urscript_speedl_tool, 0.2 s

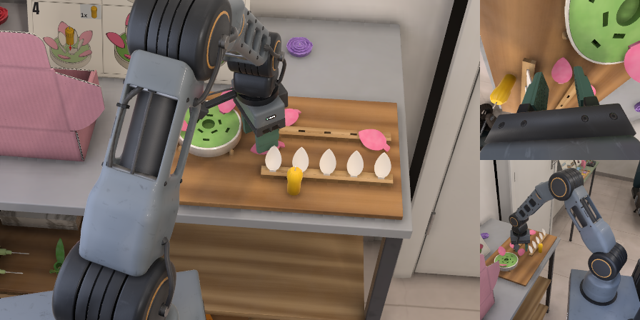R 32 1009 888, 7 100 -1, -42 4 91, 42. Camera 1069, 0 77 64, 100 0 0

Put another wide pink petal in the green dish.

speedl(in_tool([0.003, 0.002, 0.056, 0.00, 0.00, 0.00]), a=5)
rq_move(142)
